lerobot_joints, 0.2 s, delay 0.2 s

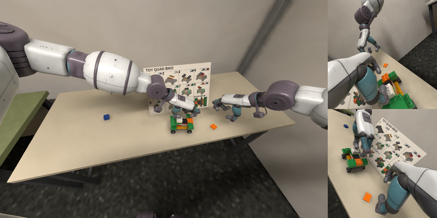R joints 131 74 -121 123 75 -35 11, 614 -273 118, 1 0 -100, 74 67 1, 26, tips 24 26 133, 25 90 135, 9 54 93. L joints 124 37 -117 116 91 -20 -11, 582 -73 105, 3 -18 -98, -10 98 -18, 25, tips 23 -27 134, 25 -90 135, 9 -54 93. Torso joints 420. Base. Head 6 51. Camera 218 9 607, 63 7 -77, 11 -99 0
{"right_j1.pos": 131.2, "right_j2.pos": 73.5, "right_j3.pos": -121.0, "right_j4.pos": 122.6, "right_j5.pos": 75.0, "right_j6.pos": -35.4, "right_j7.pos": 11.5, "right_grip.pos": 22, "right_thumb_x.pos": 23.9, "right_thumb_y.pos": 26.2, "right_thumb_z.pos": 133.4, "right_index_x.pos": 24.9, "right_index_y.pos": 90.2, "right_index_z.pos": 135.0, "right_middle_x.pos": 8.8, "right_middle_y.pos": 54.4, "right_middle_z.pos": 92.8, "left_j1.pos": 123.9, "left_j2.pos": 36.8, "left_j3.pos": -117.0, "left_j4.pos": 116.1, "left_j5.pos": 91.2, "left_j6.pos": -19.6, "left_j7.pos": -11.0, "left_grip.pos": 21, "left_thumb_x.pos": 23.4, "left_thumb_y.pos": -26.7, "left_thumb_z.pos": 133.5, "left_index_x.pos": 24.8, "left_index_y.pos": -89.8, "left_index_z.pos": 134.9, "left_middle_x.pos": 8.8, "left_middle_y.pos": -54.0, "left_middle_z.pos": 92.8, "t1.pos": 420.0, "forward.pos": 0.0, "left.pos": 0.0, "turn_left.pos": 0.0, "pan.pos": 6.3, "tilt.pos": 50.7}

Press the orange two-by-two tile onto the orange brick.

{"right_j1.pos": 122.8, "right_j2.pos": 73.8, "right_j3.pos": -121.7, "right_j4.pos": 122.4, "right_j5.pos": 63.9, "right_j6.pos": -29.8, "right_j7.pos": 16.9, "right_grip.pos": 22, "right_thumb_x.pos": 23.9, "right_thumb_y.pos": 26.0, "right_thumb_z.pos": 132.8, "right_index_x.pos": 24.9, "right_index_y.pos": 90.3, "right_index_z.pos": 134.9, "right_middle_x.pos": 8.5, "right_middle_y.pos": 54.3, "right_middle_z.pos": 92.2, "left_j1.pos": 126.8, "left_j2.pos": 39.2, "left_j3.pos": -117.1, "left_j4.pos": 118.8, "left_j5.pos": 87.3, "left_j6.pos": -21.2, "left_j7.pos": -3.3, "left_grip.pos": 22, "left_thumb_x.pos": 24.4, "left_thumb_y.pos": -25.7, "left_thumb_z.pos": 133.6, "left_index_x.pos": 24.2, "left_index_y.pos": -90.3, "left_index_z.pos": 134.8, "left_middle_x.pos": 8.0, "left_middle_y.pos": -54.0, "left_middle_z.pos": 92.3, "t1.pos": 420.0, "forward.pos": 0.0, "left.pos": 0.0, "turn_left.pos": 0.0, "pan.pos": 6.2, "tilt.pos": 50.7}
